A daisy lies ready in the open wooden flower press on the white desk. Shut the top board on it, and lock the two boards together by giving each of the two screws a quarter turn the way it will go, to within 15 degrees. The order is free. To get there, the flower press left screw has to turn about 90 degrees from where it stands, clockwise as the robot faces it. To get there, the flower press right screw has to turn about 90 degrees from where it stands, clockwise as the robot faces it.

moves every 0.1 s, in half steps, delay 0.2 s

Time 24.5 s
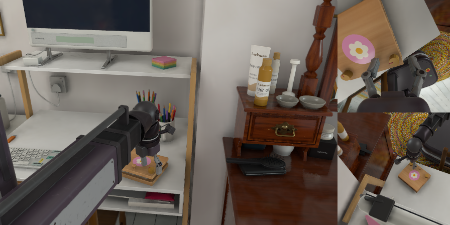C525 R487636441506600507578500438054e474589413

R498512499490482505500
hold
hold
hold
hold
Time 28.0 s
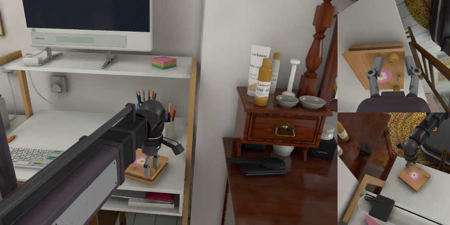C525 R487636441504600499457500410048e476589418

R504490498476500447500
R504480498477500450500
R504472498478500453500
R503472499481500459500
R503474499483500466500
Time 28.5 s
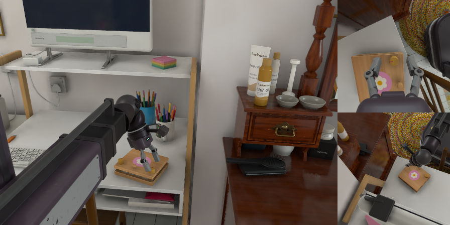C525 R488631440543588480457500410048e463589425

R503482499489500476500
R503492499492500486500
R501502498495500492500
R500510500
hold
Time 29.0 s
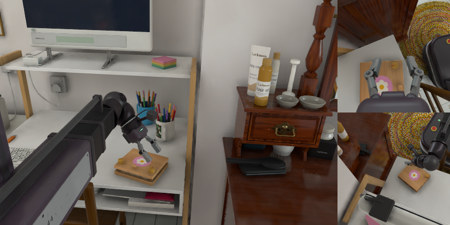C525 R488623440562572471457500410048e454589430

hold
hold
R500504500e500492500
R500488500e498476499
R501470498e498462499
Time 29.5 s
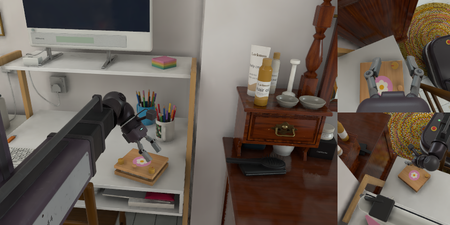C525 R488622440563572470457500410048e454589430

R501460498e497456501
R500460500e497456501
R500464500e500456500
R500476500e501462498
hold
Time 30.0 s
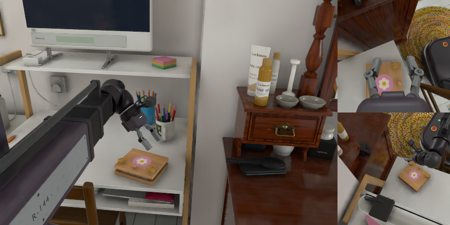C525 R488611440563571470457500410048e453579430

hold
hold
hold
hold
hold
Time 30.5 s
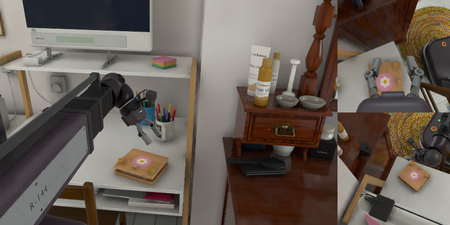C525 R488608440563572470457500410048e454574430

hold
hold
hold
hold
hold
